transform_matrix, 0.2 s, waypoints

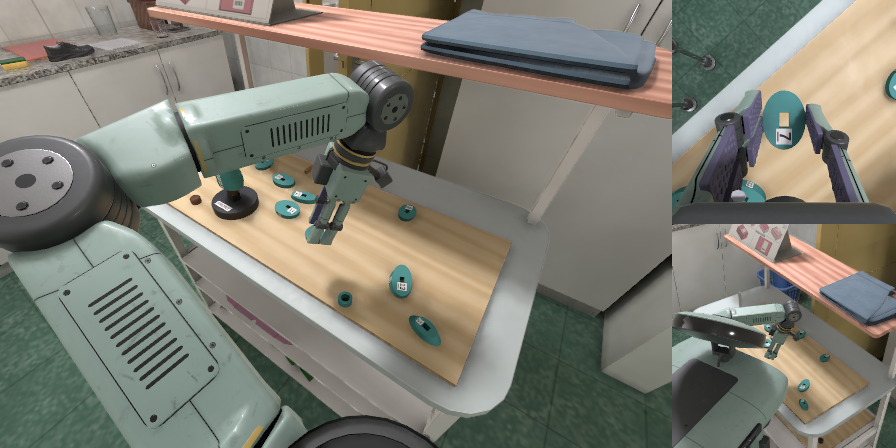R 615 138 155, -12 34 -93, 90 44 4, 40. Base. Head 13 44. Camera 236 18 537, 71 16 -69, 22 -97 0
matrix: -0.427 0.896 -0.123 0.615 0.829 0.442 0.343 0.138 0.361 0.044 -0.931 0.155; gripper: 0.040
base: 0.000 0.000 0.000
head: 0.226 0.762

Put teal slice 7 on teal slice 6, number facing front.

matrix: -0.318 0.945 -0.069 0.636 0.877 0.321 0.357 0.180 0.360 0.053 -0.932 0.182; gripper: 0.035
